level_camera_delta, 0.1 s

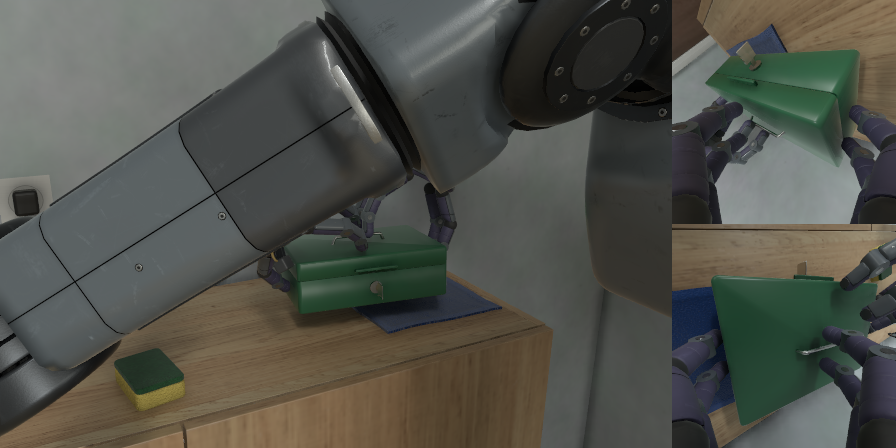R 97 329 999, -42 88 -24, -86 -47 -22, 117, tips 22 -80 173, 22 56 176, -22 56 176, -22 -82 173. L -19 322 923, 52 57 63, -82 55 18, 127, tips 23 86 172, 22 -60 177, -22 -60 177, -22 86 173. Camera 450, 0 29 96, 100 0 0

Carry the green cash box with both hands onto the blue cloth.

R532498520499492504485t500522503i500499500m500499500r500520504 L562498521502496496485t500480504i500501500m500501500r500479505
